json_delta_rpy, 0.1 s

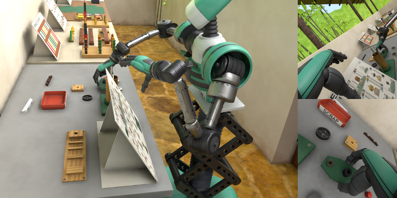R 499 -318 855, -1 1 -100, 100 1 -1, 52, tips 15 12 125, 24 79 126, 6 79 126, -10 43 56, -22 42 51. L 411 206 1118, 31 -52 -80, -41 69 -60, 96, tips 15 12 123, 21 -106 124, 4 -106 125, -13 -107 122, -28 -104 102. Base. Camera 578 1174 1536, -20 -86 -46, -98 19 7

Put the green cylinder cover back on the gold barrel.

{"right": {"position": {"x": -0.2, "y": 1.8, "z": 18.7}, "grip": 0.39}}
